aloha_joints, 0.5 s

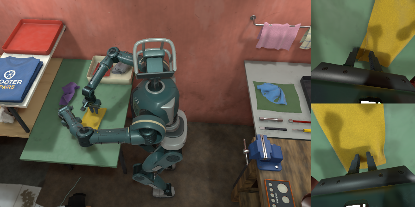R joints 84 30 -104 95 83 -75 -15, 458 -113 814, 0 -1 -100, 99 -14 0, 21. L joints 88 9 -108 61 101 -76 -44, 536 51 826, -9 0 -100, -99 7 9, 36. Torso joints 362. Base. Camera -60 918 2274, 6 -61 -79, -100 -8 -1
[1.531, 0.164, -1.885, 1.063, 1.766, -1.333, -0.775, 0.32, 1.473, 0.528, -1.806, 1.665, 1.453, -1.301, -0.262, 0.19, 0.362, 0.000, 0.000, 0.000]

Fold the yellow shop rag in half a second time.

[1.530, 0.162, -1.885, 1.061, 1.767, -1.334, -0.777, 0.33, 1.467, 0.516, -1.800, 1.615, 1.468, -1.304, -0.304, 0.32, 0.362, 0.000, 0.000, 0.000]
